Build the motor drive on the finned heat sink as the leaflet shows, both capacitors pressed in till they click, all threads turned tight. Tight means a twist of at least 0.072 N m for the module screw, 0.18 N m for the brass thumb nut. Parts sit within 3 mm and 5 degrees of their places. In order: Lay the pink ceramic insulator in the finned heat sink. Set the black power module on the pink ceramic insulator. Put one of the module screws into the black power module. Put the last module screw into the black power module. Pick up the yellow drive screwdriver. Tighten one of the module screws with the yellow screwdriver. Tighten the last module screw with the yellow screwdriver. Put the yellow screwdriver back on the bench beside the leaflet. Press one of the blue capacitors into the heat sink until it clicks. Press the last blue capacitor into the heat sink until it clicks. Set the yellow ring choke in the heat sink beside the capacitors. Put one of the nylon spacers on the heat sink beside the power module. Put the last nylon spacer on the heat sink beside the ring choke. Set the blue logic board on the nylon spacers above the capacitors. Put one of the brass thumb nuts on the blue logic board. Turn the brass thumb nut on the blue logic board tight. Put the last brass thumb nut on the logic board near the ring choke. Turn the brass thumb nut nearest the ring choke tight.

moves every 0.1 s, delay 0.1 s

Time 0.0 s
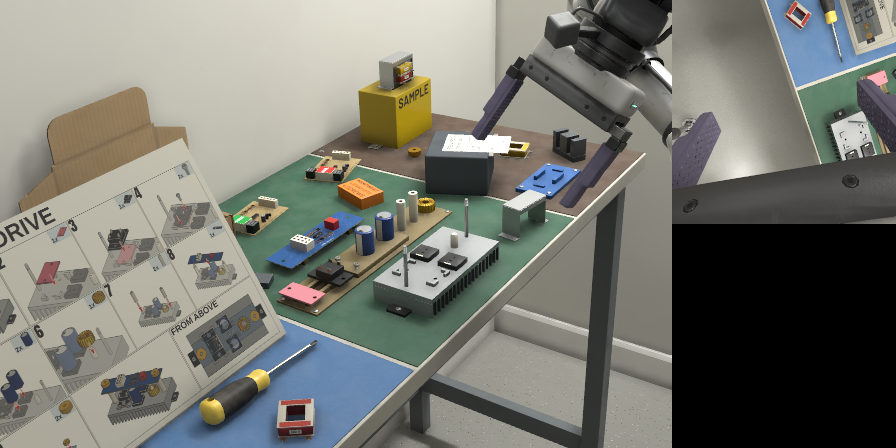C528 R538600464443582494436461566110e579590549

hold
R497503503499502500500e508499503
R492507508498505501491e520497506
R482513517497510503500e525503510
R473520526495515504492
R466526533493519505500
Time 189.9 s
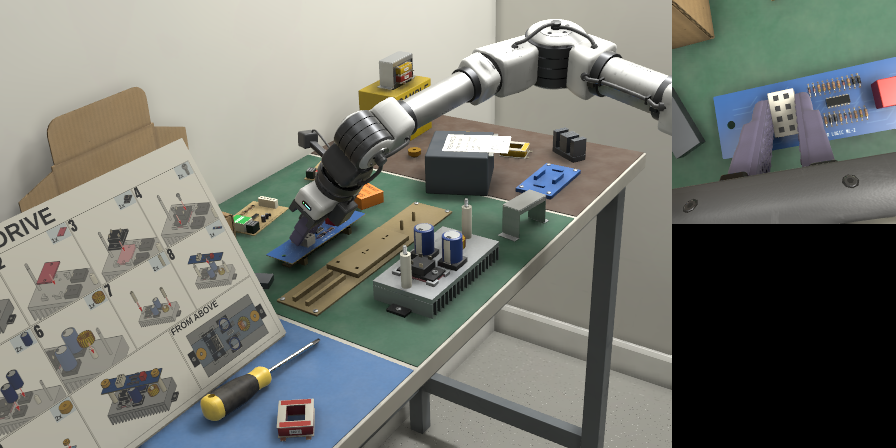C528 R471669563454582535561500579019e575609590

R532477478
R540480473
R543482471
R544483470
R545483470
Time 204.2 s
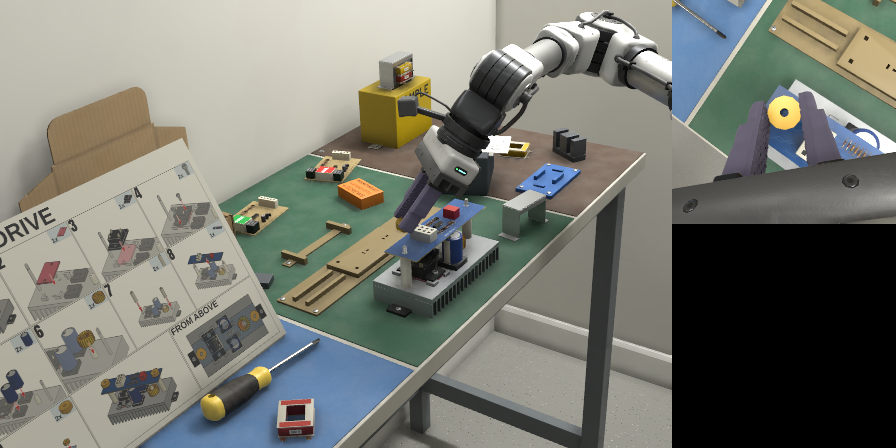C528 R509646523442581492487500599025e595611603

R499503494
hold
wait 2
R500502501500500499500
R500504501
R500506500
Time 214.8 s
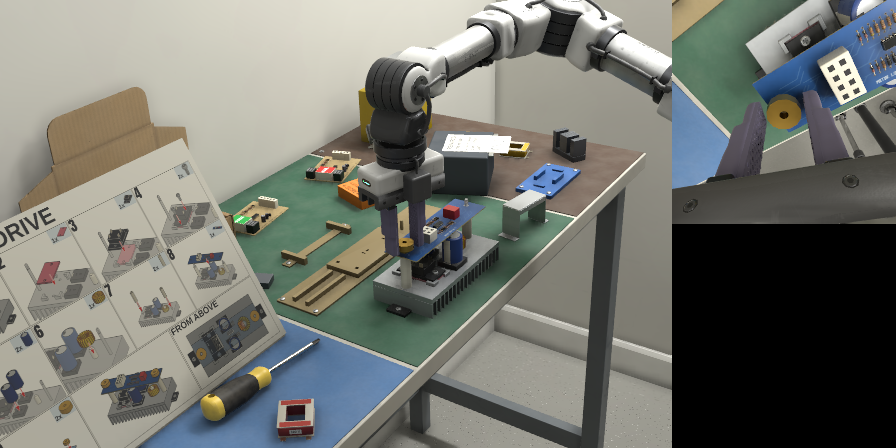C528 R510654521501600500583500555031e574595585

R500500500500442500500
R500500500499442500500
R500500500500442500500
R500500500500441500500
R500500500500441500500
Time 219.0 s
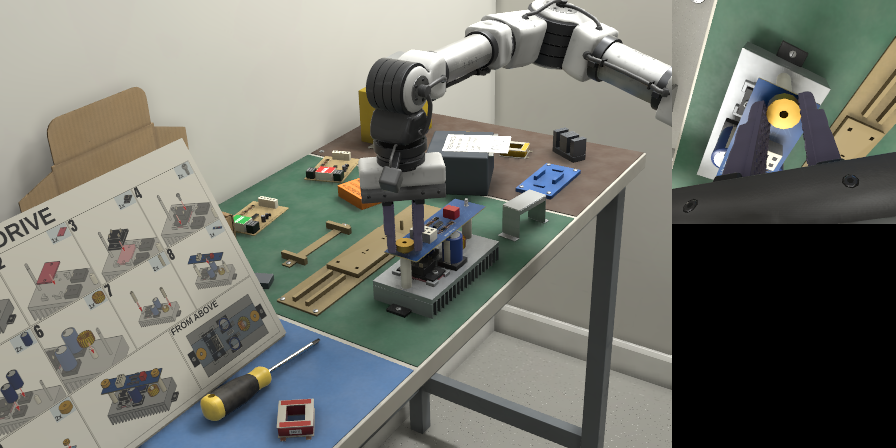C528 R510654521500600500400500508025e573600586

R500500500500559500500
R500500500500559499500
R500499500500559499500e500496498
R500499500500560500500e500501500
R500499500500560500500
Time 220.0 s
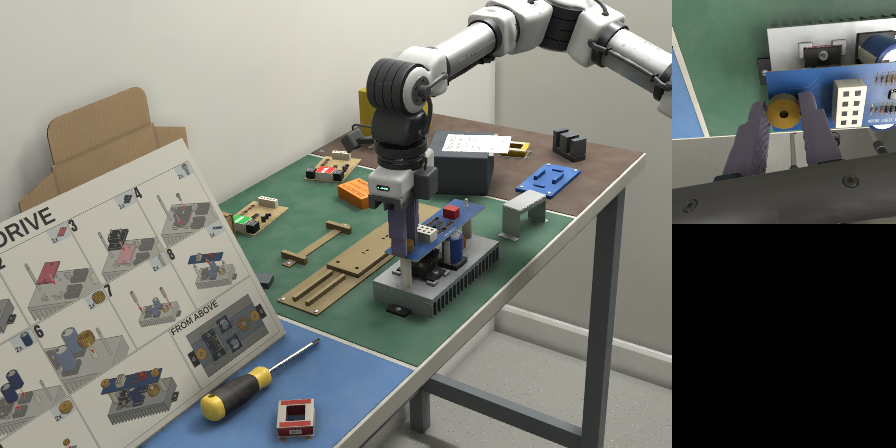C528 R510654521500600500548500588025e574593584

R500499500500559499500e500498499
R500499500500559499500e499502500
R500499500500559500500
R500499500500547500500
R500499500500525500500
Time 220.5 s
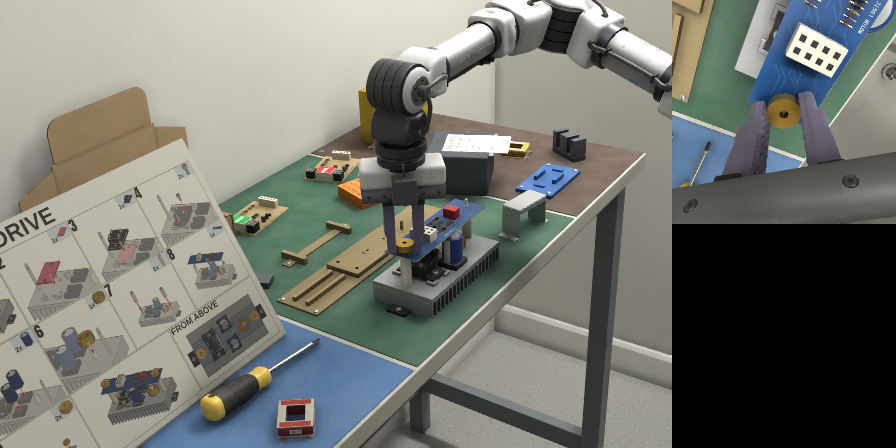C528 R510654521500600500600500492025e574593584

hold
hold
hold
R500499500500500500510
R500499500500500500507
hold
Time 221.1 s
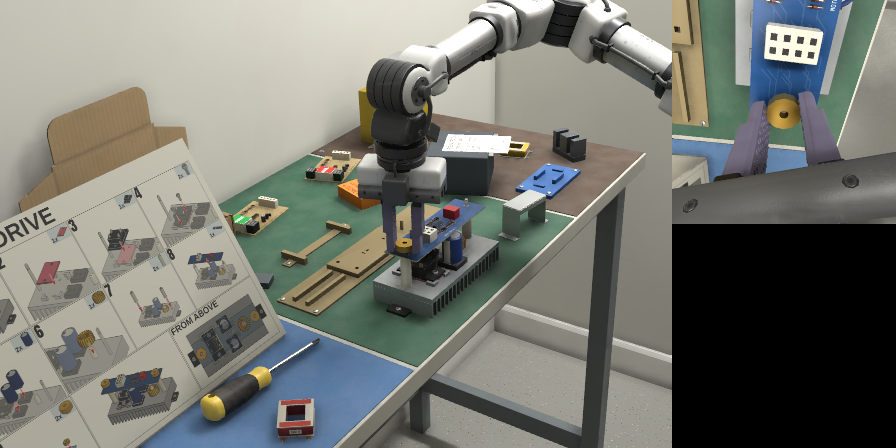C528 R510654521500600500596500470025e575591584

hold
R500500500500488499500
R500500500500467500500e497512503
R500500500500452500500
R501501500500446500500
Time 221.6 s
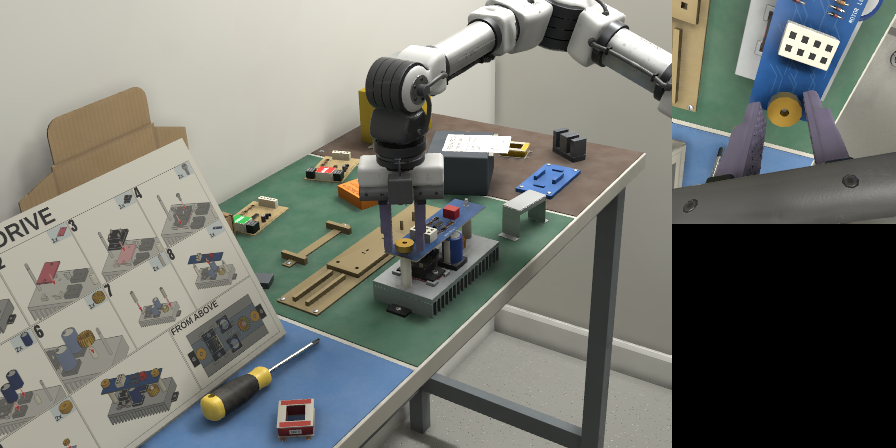C528 R510653521500600500600500490032e574593584

R500500500500445500500
R500501500500445500500
R500500500500445500500
R500500500500445500500
R500500500500445500500e497515502
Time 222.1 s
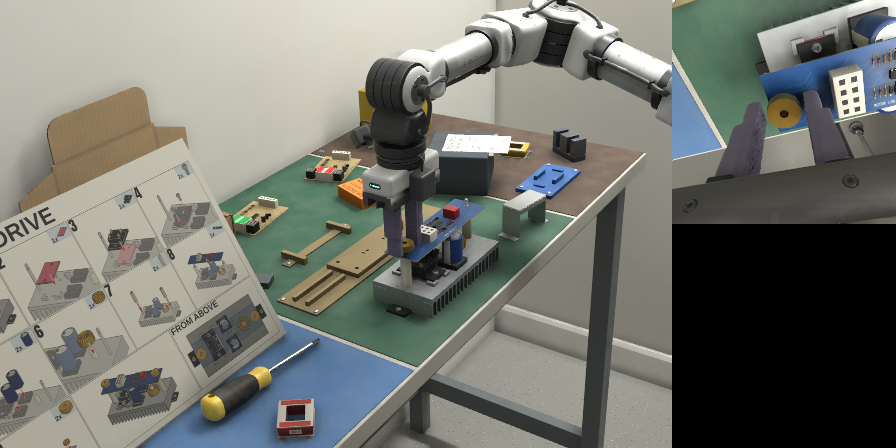C528 R510654521501600500557500582032e573600586

R500500500500445500500
R500500500500445500500
R500500500500445501500
R500500499500445500500
R500500500500445500500
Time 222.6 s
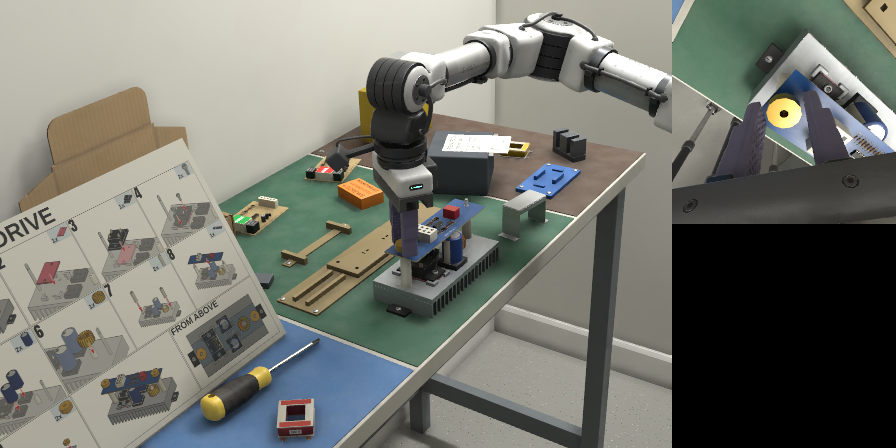C528 R510654521500600500464500593032e571606586

R500500500500445500500
R500500500500445500500
R500500500500445500500
R500500500500445500500e501495500
R500500500500445500500
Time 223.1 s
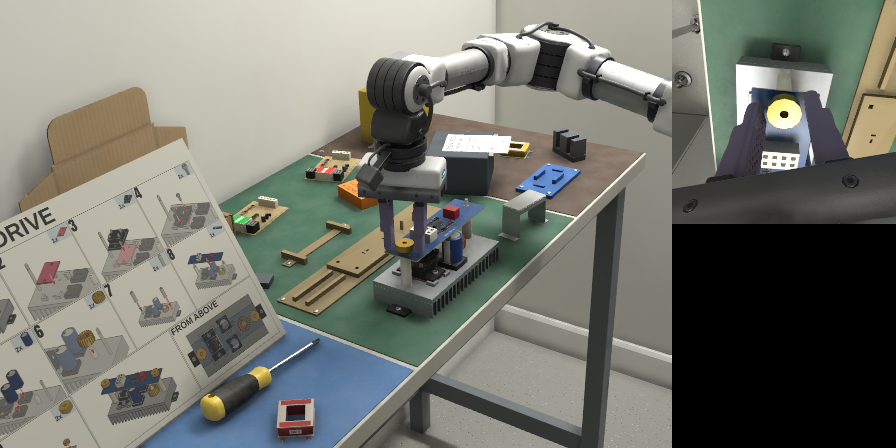C528 R510654521500600500403500522032e570610586

R500500500500445500500
R500501500500445500500
R500500500500445500500
R500500500500445500500e502492500
R500500500500446499500
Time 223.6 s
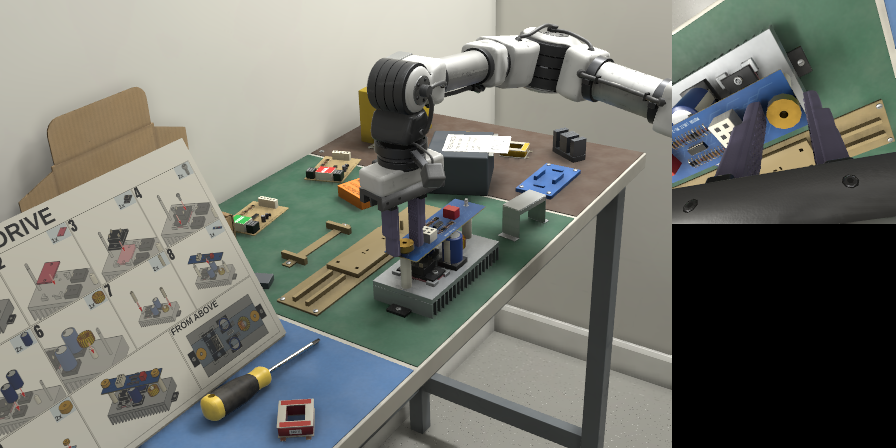C528 R510654521500600500421500439032e570611586

R500499501500446500500
R500500499500445500500
R500500500500445500500
R500500500500445500500
R500500500500457500500
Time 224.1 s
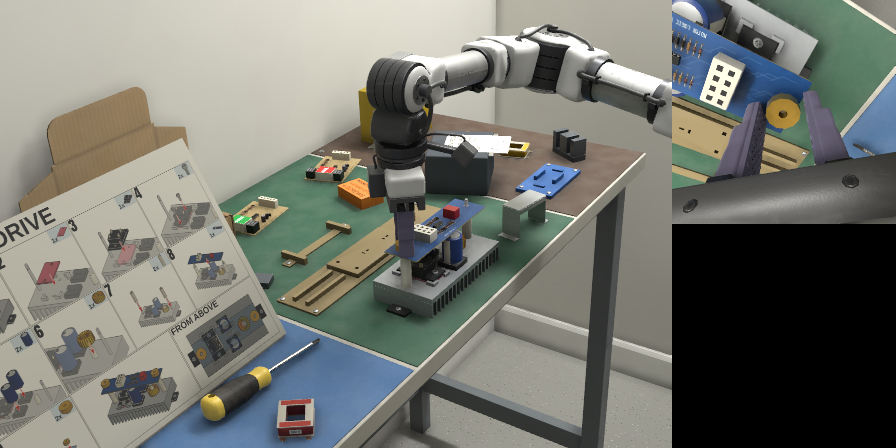C528 R510654521500600500515500401032e570611586

R500500500500477500500
hold
hold
R500500500500500500482
hold
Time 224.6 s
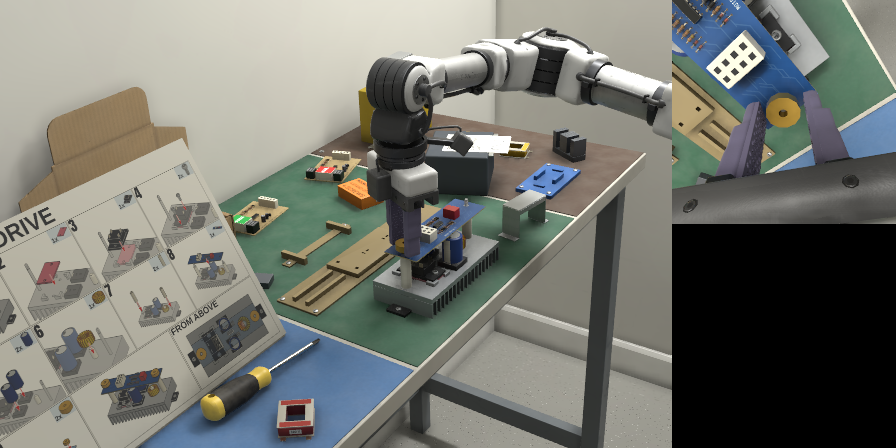C528 R510654521500600500543500410032e570612586

hold
hold
hold
hold
R501500500500513500500
R501500500500535500500
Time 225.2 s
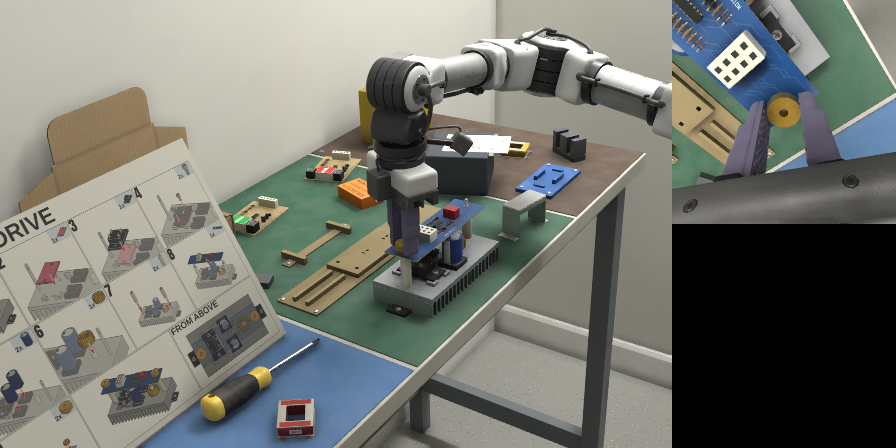C528 R510654521500600500543500410025e570612586

R501500500500552500500
R500500500500559500500
R501500500500560499500
R501500500500559500500
R501500499500559500500
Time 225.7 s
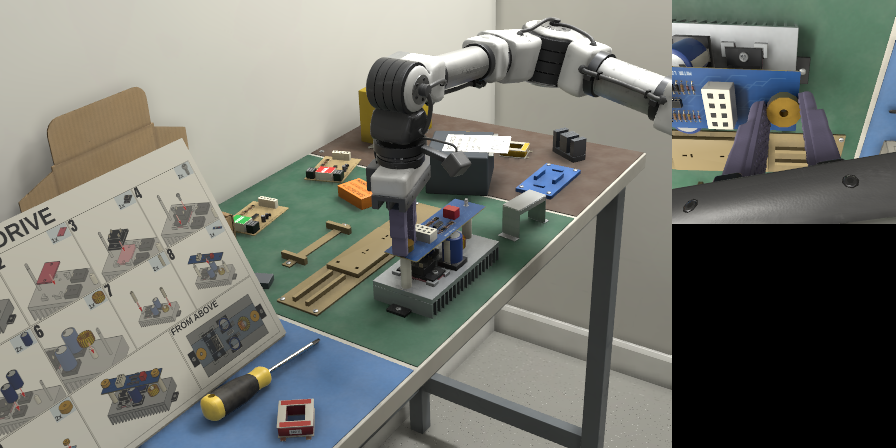C528 R510654521500600500453500412025e571608586

R501500499500559499500
R500500499500559499500e501492499
R500500499500559500500
R500500499500559500500
R500500499500559500500
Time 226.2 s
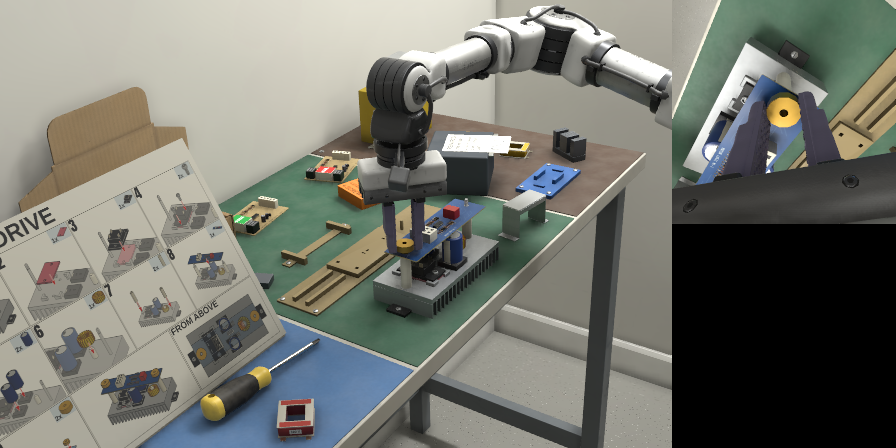C528 R510654521500600500400500496025e572603586

R500500500500559500500
R500500500500559500500
R500500500500559499500
R500500499500559499500
R500500500500559500500e502489497
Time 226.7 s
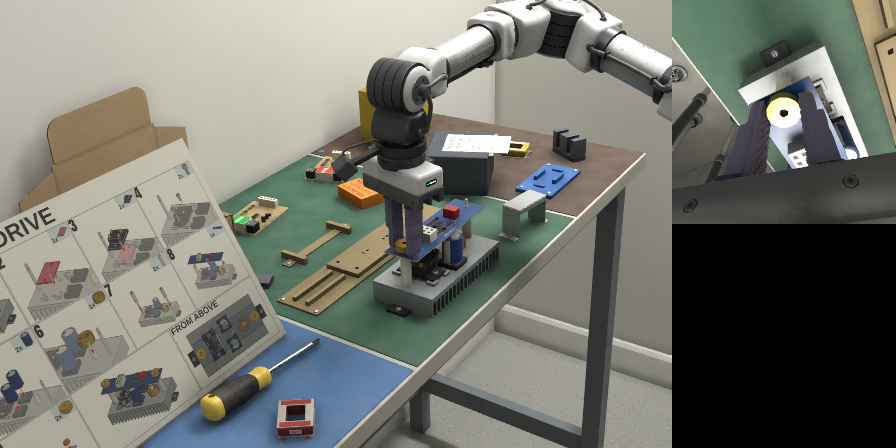C528 R510654521500600500447500584025e574596585

R500500500500559500500e500501500
R500500500500559500500
R500500500500560500500e501495499
R500500500500560500500e499503501
R500500500500559500500
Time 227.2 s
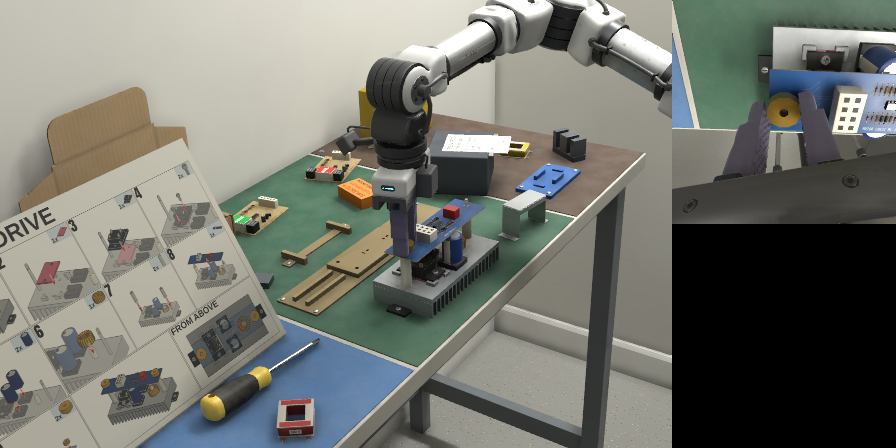C528 R510654521500600500547500588025e574593584

R500500500500559500500e500499499
R500500500500559500500e499502500
R500500500500559500500
R500500500500559500500
R500500500500547500500e503489497
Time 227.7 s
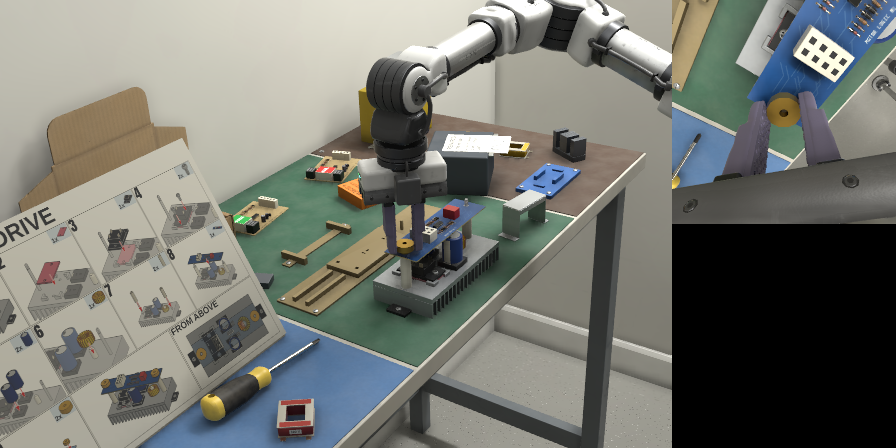C528 R510654521500600500599500514025e574593584

R500500501500524500500
R500500501500507500500
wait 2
R500500500500500500510
R500500500500500499507
hold
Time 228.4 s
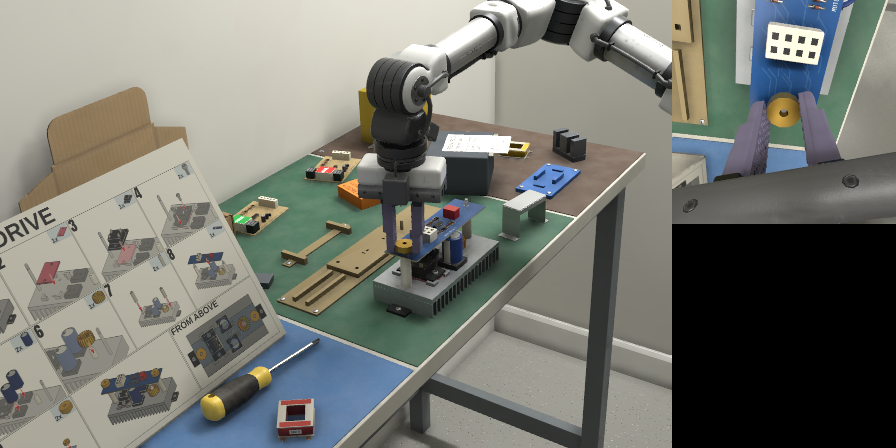C528 R510654521500600500596500472025e575590584

hold
hold
hold
R500500500500487500500
R500500500500465500500
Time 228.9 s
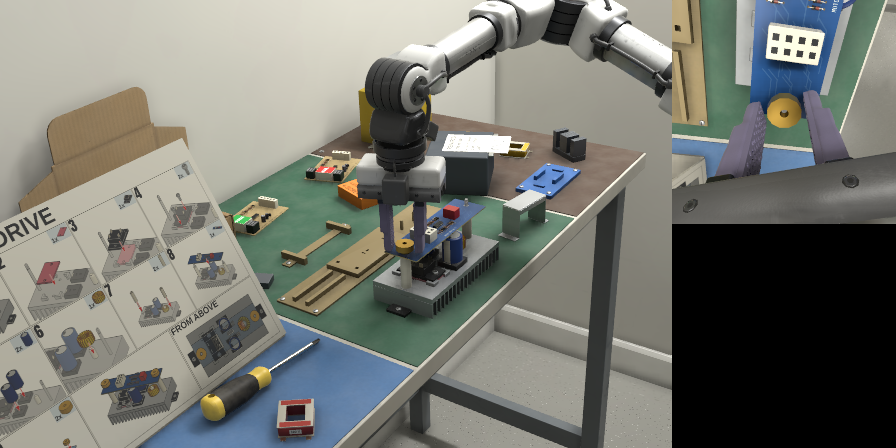C528 R510654521501600500596499472032e575590583

R500500500500448500500
R500500500500442500500
R500500500500441500500
R500500500500441500500
R500500500499441500500
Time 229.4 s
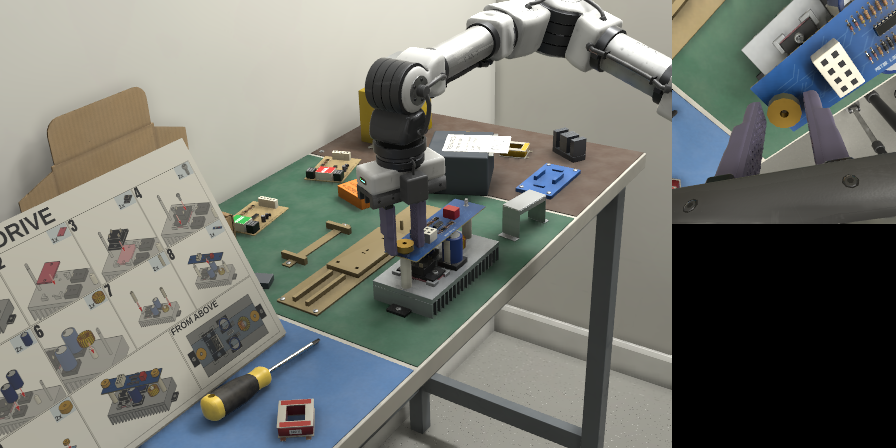C528 R510654521501600500585499552032e573596585

R500500500499441500500
R500500500500441501500e497516503
R500500499500441501500
R500500499500441500500
R500500500500441500500
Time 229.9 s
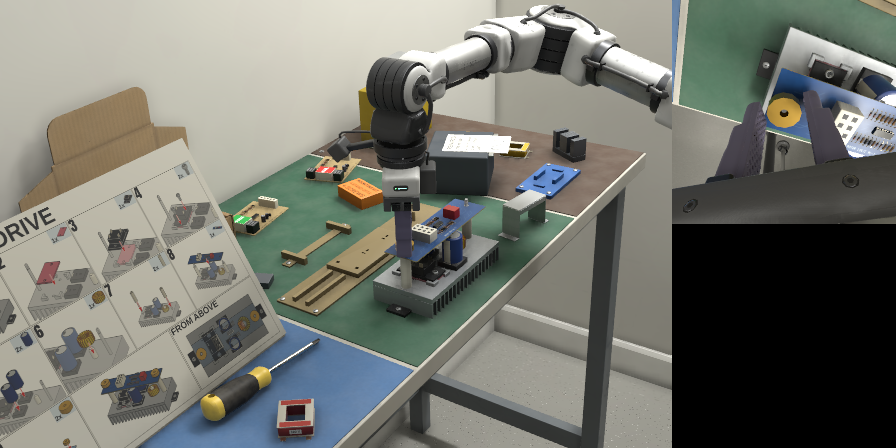C528 R510654521500600500498500600032e572604586

R500500500500441500500
R500500500500441500500
R500500500500441500500
R500500500500441500500
R500500500500441500500
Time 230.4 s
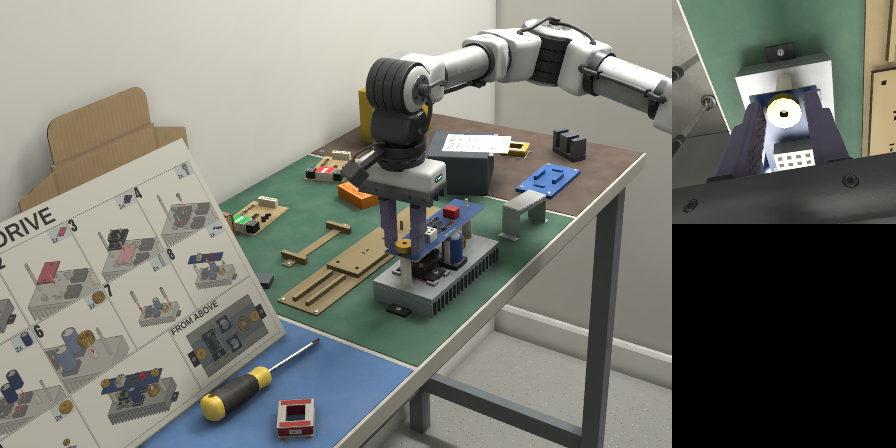C528 R510654521500600500418500557032e570608586

R500500500500441500500e501496500
R500500500500441500500
R500500500500441500500
R500500500500441500500
R500500500500441500500e501496500
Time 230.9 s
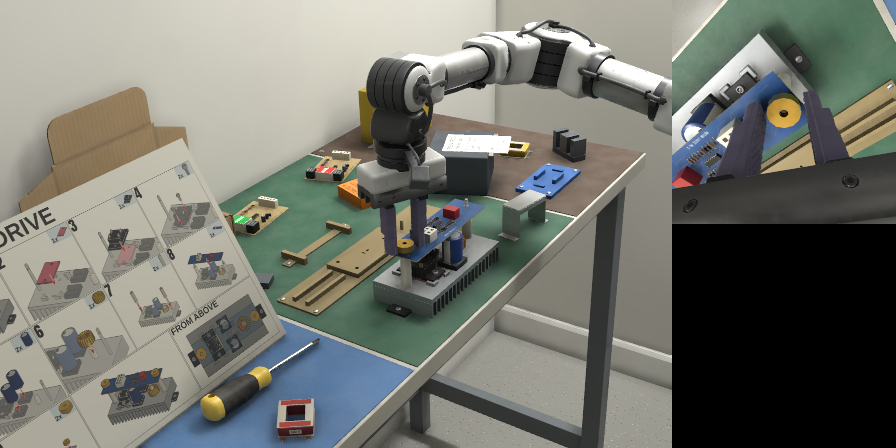C528 R510654521500600500415500448032e570610586

R500500500500441500500e502492500
R500500500500442500500
R500500500500442500500
R500500500500441500500
R500500500500453500500
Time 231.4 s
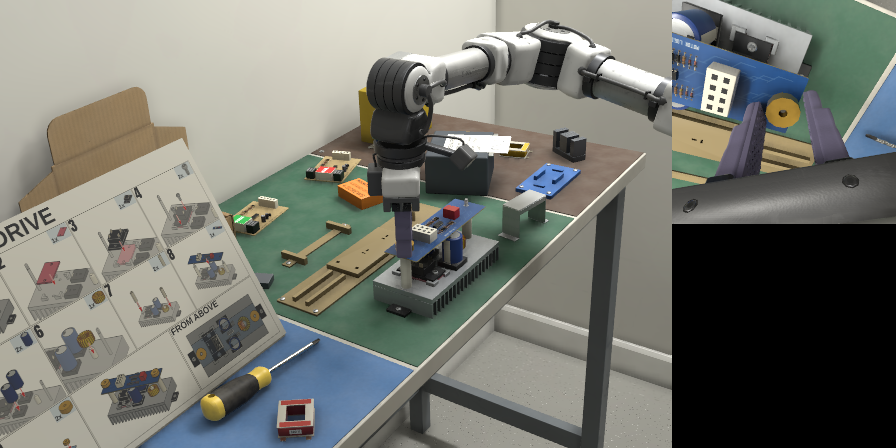C528 R510654521500600500501500400032e570610586

R500500500500475500500
hold
hold
R500500500500501500482
hold
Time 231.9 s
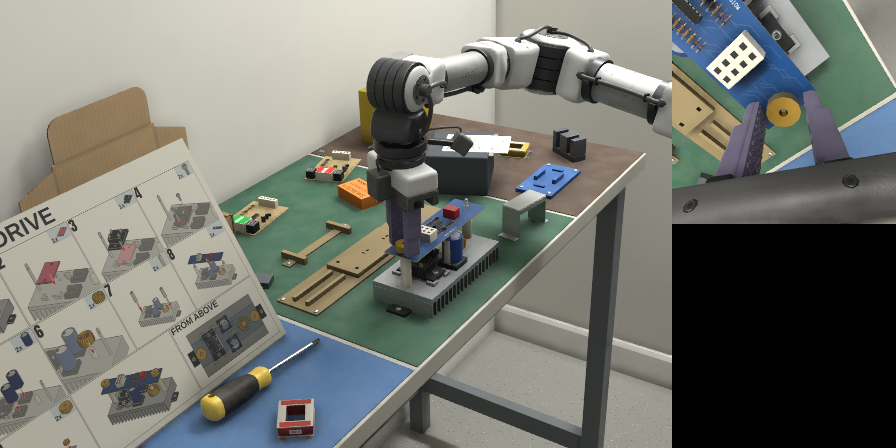C528 R510654521500600500543500410032e570612586

hold
hold
hold
hold
R501500500500512500500
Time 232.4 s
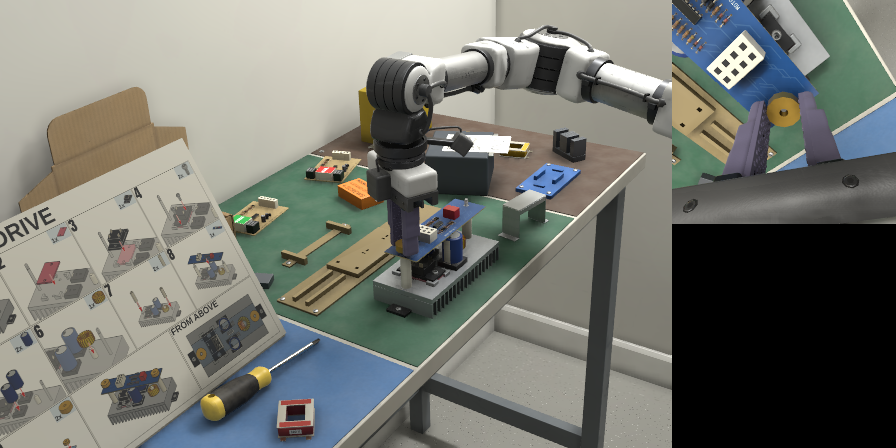C528 R510654521500600500542500409024e570611586

R501500500500534500500
R501500500500552499500
R501500500500559499500
R501500500500560500500
R501500500500559500500
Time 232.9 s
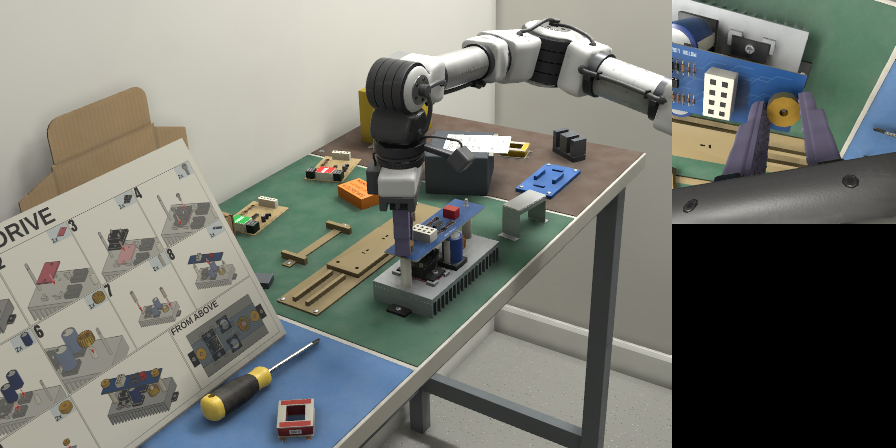C528 R510654521500600500472500404024e571608586

R501500499500559500500
R500500499500559500500
R500500499500559500500
R500500499500559500500e502491499
R500500500500559500500
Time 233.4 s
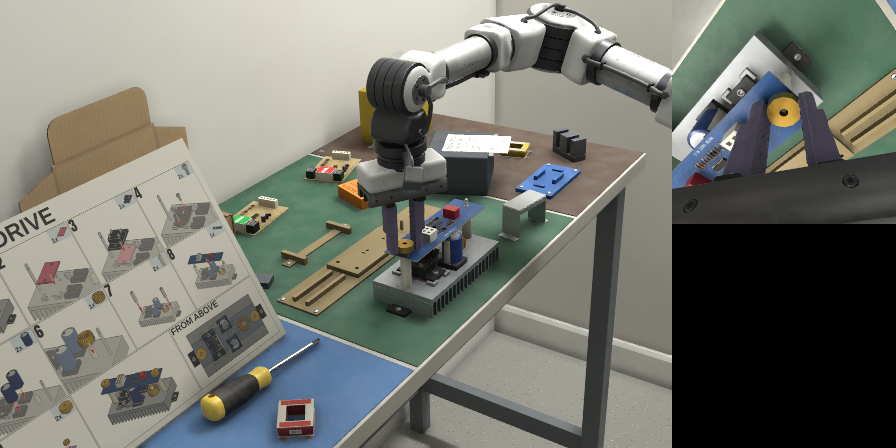C528 R510654521500600500403500476024e572602586

R500500500500559500500
R500500499500559500500
R500500499500559500500
R500500499500560500500
R500500500500560500500
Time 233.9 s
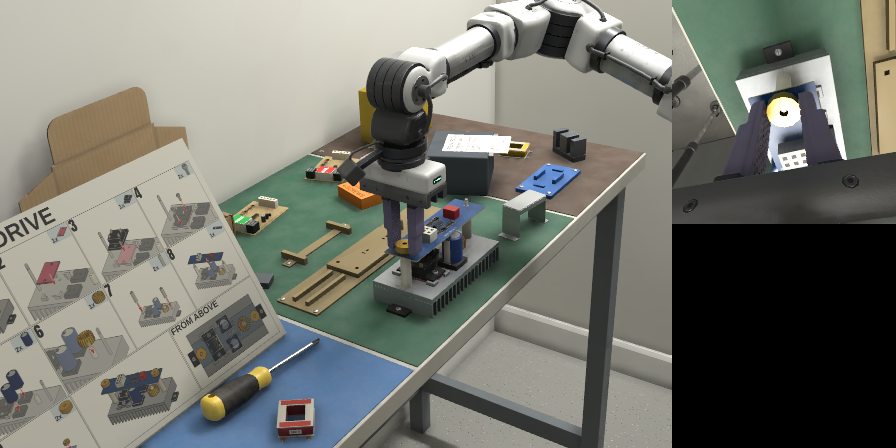C528 R510654521500600500431500572024e573596585

R500500500500559500500e500500500
R500500500500559500500
R500500500500559500500e500502501
R500500500500559500500e499504501
R500500500500559500500
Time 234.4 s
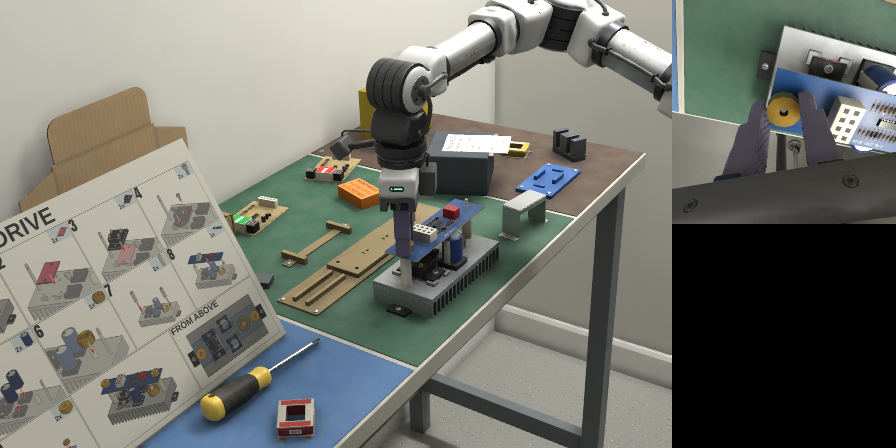C528 R510654521500600500518500598024e574593584

R500500500500559500500e500497499
R500500500500559500500e499502500
R500500500500559500500
R500500500500559500500e499502500
R500500500500559500500e499503501
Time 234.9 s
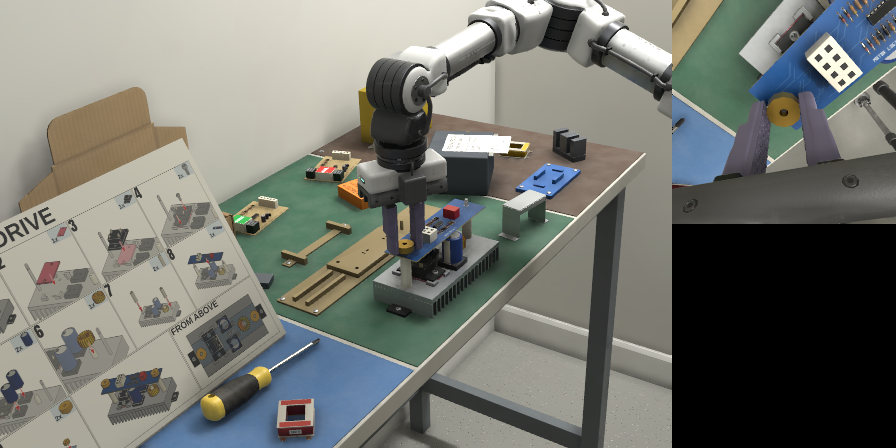C528 R510654521500600500594500534024e574593584

R500500500500547500500
R500500500500525500500
hold
hold
hold
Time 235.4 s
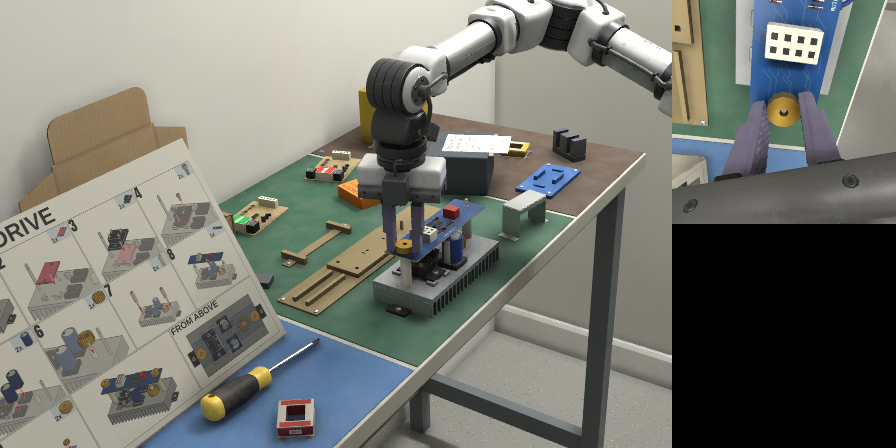C528 R510654521500600500596500471024e574593584

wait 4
R501501500500500500510
R501501500500500500507
hold
hold
hold
R500500501
R499500501500488500500
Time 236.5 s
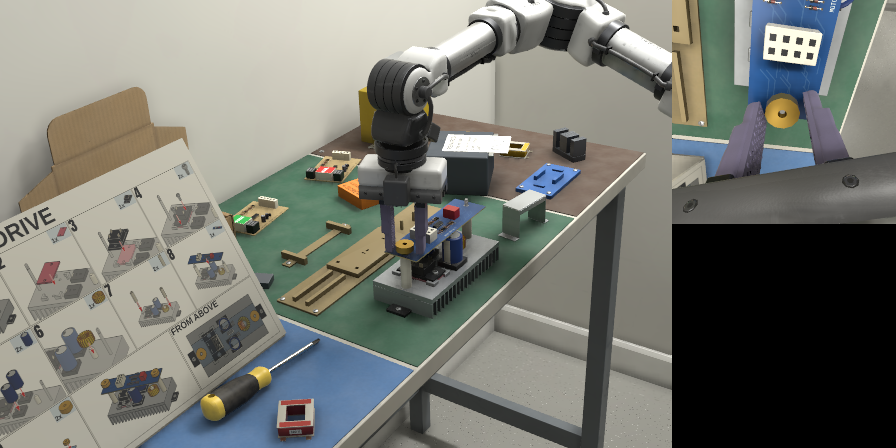C528 R510654521500600500596500471031e574593584

R499500500500468500500
R500500499500452500500
R500499499500446500500
R500500500500445500500
R500500500500445500500e496516502
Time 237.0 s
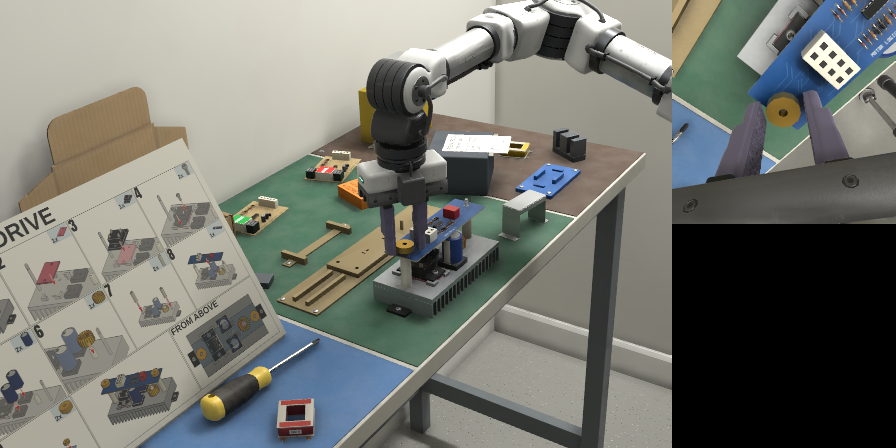C528 R510654521500600500593500538031e573597585

R500500500500445500500
R500500500500445500500
R500500500500445500500
R500500500500445500500
R500500500500445500500
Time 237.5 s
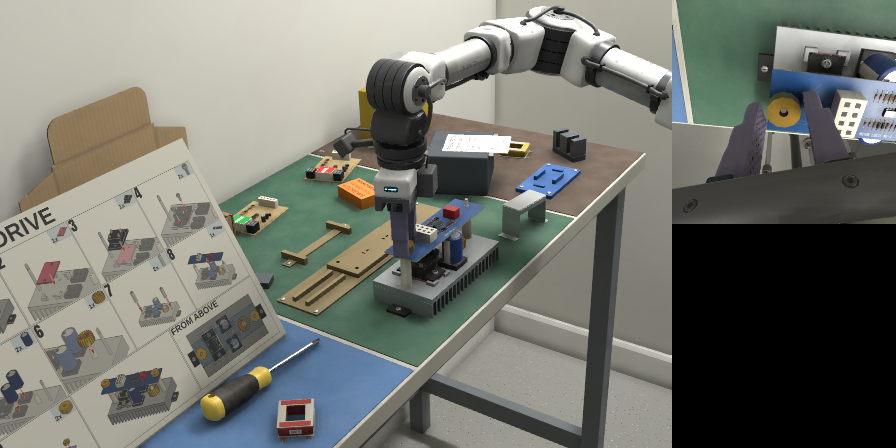C528 R510654521501600500521500598031e572603586

R500500500500445500500
R500500500500445500500
R500500500500445500500e497512500
R500500500500445500500
R500500499499445500500
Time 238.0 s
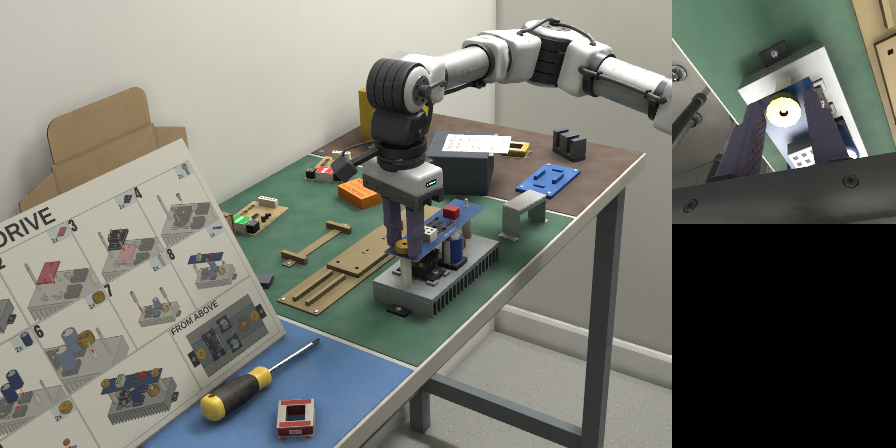C528 R510654521501600500431500572031e571608586

R500500500500445500500e501496500
R500500500500445500500e502491500
R500500500500445500500
R500500500499445500500
R500500500500445500500
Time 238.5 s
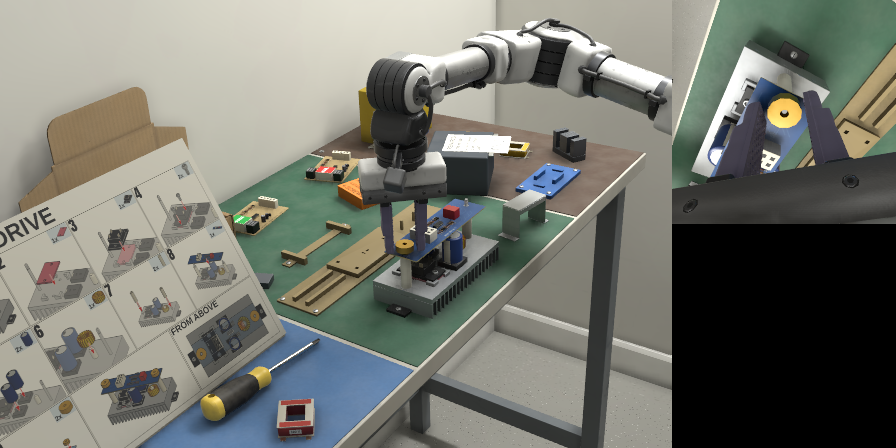C528 R510654521500600500401500483031e570609586

R500500500500445500500e501496500
R500500500500445500500e502492500
R500500501500446500500
R500500500500446500500
R500500499500445500500
